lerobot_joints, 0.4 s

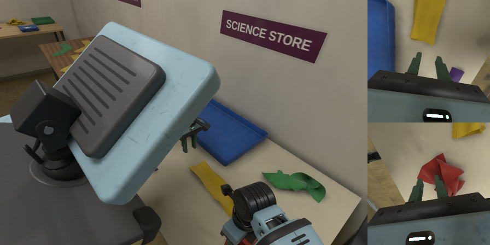R joints 111 55 -81 126 86 -92 -17, 418 -222 91, 1 3 -100, 100 -4 1, 29. L joints 124 31 -95 91 98 -81 -36, 552 120 111, -1 -14 -99, -100 8 0, 35. Torso joints 360. Base. Camera 125 -311 714, 53 58 -62, 75 -66 2
{"right_j1.pos": 110.6, "right_j2.pos": 55.0, "right_j3.pos": -80.9, "right_j4.pos": 126.0, "right_j5.pos": 86.3, "right_j6.pos": -92.3, "right_j7.pos": -17.5, "right_grip.pos": 26, "left_j1.pos": 124.3, "left_j2.pos": 31.1, "left_j3.pos": -94.6, "left_j4.pos": 90.7, "left_j5.pos": 98.0, "left_j6.pos": -80.6, "left_j7.pos": -35.9, "left_grip.pos": 32, "t1.pos": 360.0, "forward.pos": 0.0, "left.pos": 0.0, "turn_left.pos": 0.0}

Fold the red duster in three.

{"right_j1.pos": 105.9, "right_j2.pos": 59.0, "right_j3.pos": -83.5, "right_j4.pos": 131.0, "right_j5.pos": 80.6, "right_j6.pos": -89.4, "right_j7.pos": -17.9, "right_grip.pos": 26, "left_j1.pos": 124.3, "left_j2.pos": 31.1, "left_j3.pos": -94.6, "left_j4.pos": 90.7, "left_j5.pos": 98.0, "left_j6.pos": -80.6, "left_j7.pos": -35.9, "left_grip.pos": 32, "t1.pos": 360.0, "forward.pos": 0.0, "left.pos": 0.1, "turn_left.pos": 0.0}
